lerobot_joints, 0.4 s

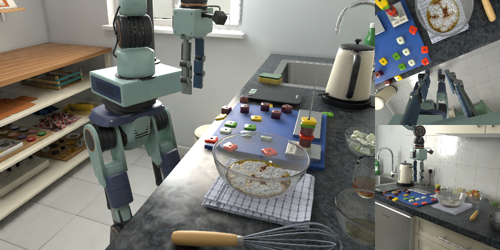R joints 22 2 12 121 -1 57 -27, 383 -67 199, 0 -1 -100, 30 -96 0, 48. Torso joints 418. Base. Camera 966 -628 442, -67 62 -41, 68 73 0
{"j1.pos": 21.7, "j2.pos": 2.3, "j3.pos": 11.5, "j4.pos": 120.9, "j5.pos": -0.9, "j6.pos": 56.9, "j7.pos": -26.9, "grip.pos": 35, "t1.pos": 418.3, "forward.pos": 0.0, "left.pos": 0.0, "turn_left.pos": 0.0}

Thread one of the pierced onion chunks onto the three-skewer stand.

{"j1.pos": 13.2, "j2.pos": 0.5, "j3.pos": 18.7, "j4.pos": 121.4, "j5.pos": 0.2, "j6.pos": 58.4, "j7.pos": -17.8, "grip.pos": 35, "t1.pos": 418.3, "forward.pos": 0.0, "left.pos": 0.0, "turn_left.pos": 0.0}
